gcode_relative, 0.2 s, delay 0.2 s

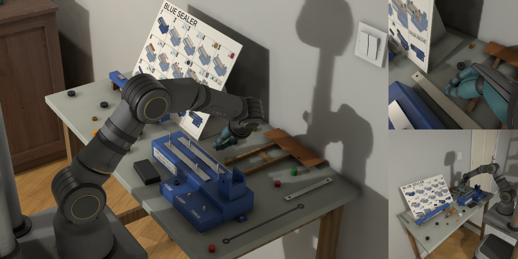R 513 113 39, -50 49 -71, 87 29 -41, 0, tips 12 37 104, 18 45 106, 3 43 105. Base. Camera -328 -1074 1018, 46 71 -54, 84 -54 0

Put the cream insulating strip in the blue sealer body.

G91 G1 X-5.1 Y0.3 Z-4.0
